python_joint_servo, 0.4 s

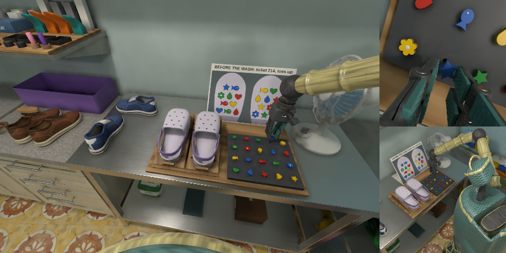R joints 126 19 36 96 -53 -53 28, 783 -100 77, 0 0 -100, -34 94 0, 22. Torso joints 659. Base. Camera 128 32 614, 68 29 -67, 39 -92 0
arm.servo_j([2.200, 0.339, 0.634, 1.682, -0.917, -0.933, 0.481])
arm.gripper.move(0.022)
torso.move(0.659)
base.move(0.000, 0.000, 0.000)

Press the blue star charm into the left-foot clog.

arm.servo_j([2.257, 0.268, 0.721, 1.657, -0.841, -1.025, 0.487])
arm.gripper.move(0.016)
